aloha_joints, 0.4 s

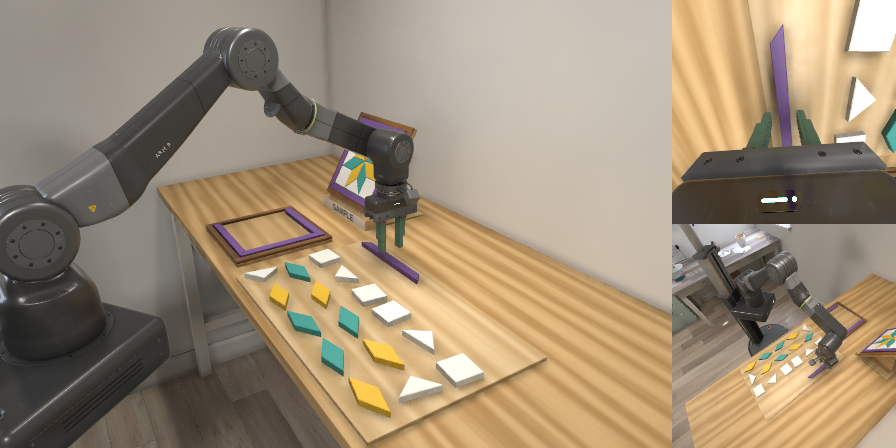R joints 27 68 49 0 63 -80, 637 -367 58, 0 0 -100, -80 60 0, 35. Torso joints 502. Base. Camera -387 -709 584, 83 39 -40, 41 -91 -4
[0.471, 1.185, 0.853, 0.003, 1.103, -1.397, 0.32, 0.502, 0.000, 0.000, 0.000]

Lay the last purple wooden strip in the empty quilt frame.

[0.474, 1.202, 0.853, -0.001, 1.085, -1.398, 0.32, 0.502, 0.000, 0.000, 0.000]
